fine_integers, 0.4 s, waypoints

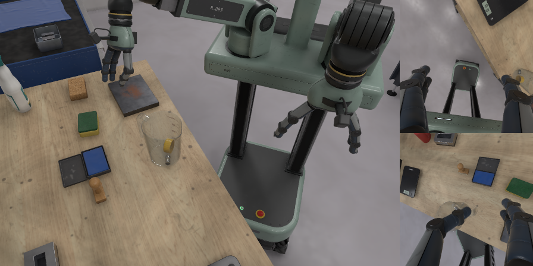R 467 -428 1166, 42 8 -90, -40 -88 -27, 55, tips 0 0 142, 12 72 147, -12 72 147. L 554 86 1224, 1 0 -100, 14 -99 0, 126, tips 0 75 145, 12 -74 147, -12 -74 147. Camera 1032 -3 1684, -65 -22 -73, -34 94 1
46740,-42825,116572,-28140,6877,-5964,5489,0,30,14205,1152,7247,14674,-1152,7212,14659,55431,8595,122375,31314,2220,77,12610,0,7515,14544,1152,-7409,14653,-1151,-7409,14653

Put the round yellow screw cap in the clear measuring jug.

46080,-48477,116746,-28754,7659,-7398,5533,0,46,14197,1151,7241,14679,-1151,7220,14653,55444,8605,122368,31317,2218,78,12610,0,7516,14543,1152,-7410,14652,-1151,-7410,14652
